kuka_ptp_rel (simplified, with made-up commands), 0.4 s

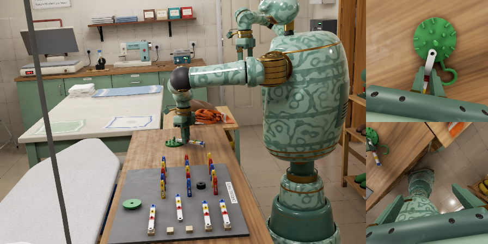R joints 132 45 -91 130 -92 113 -132, 299 -159 328, 0 0 -100, 0 -100 0, 110. L joints 94 24 -112 89 111 -80 -96, 486 113 28, 0 1 -100, -8 -100 -1, 13. Torso joints 367. Base. Camera -384 1638 598, 48 -84 -27, -87 -48 -7

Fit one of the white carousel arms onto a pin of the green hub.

L: PTP_REL {A1 -0.99, A2 -0.16, A3 -0.06, A4 -0.61, A5 -0.94, A6 0.59, A7 -0.33}
L: GRIP(0.0)
